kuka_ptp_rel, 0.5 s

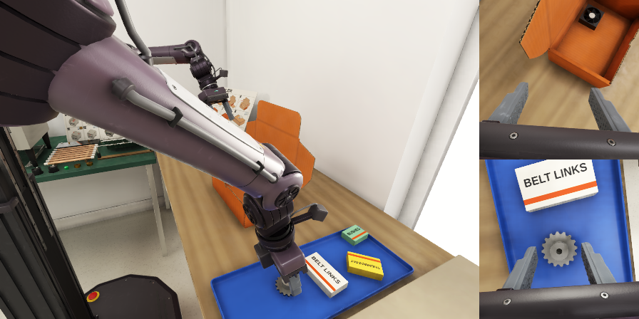R joints 35 62 -75 81 -34 -20 99, 462 -392 38, 28 -2 -96, -8 -100 0, 54. L joints 34 46 -38 93 -68 -16 48, 533 163 225, 26 -47 -85, -88 -48 0, 75. Torso joints 871. Base. Camera 232 -653 465, 37 82 -43, 91 -41 1

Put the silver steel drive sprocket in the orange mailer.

R: PTP_REL {A1 -0.53, A2 -1.81, A3 -0.31, A4 -2.76, A5 1.21, A6 0.63, A7 -1.11}
L: PTP_REL {A1 0.10, A2 -0.10, A3 -0.05, A4 -0.20, A5 -0.03, A6 0.01, A7 -0.06}
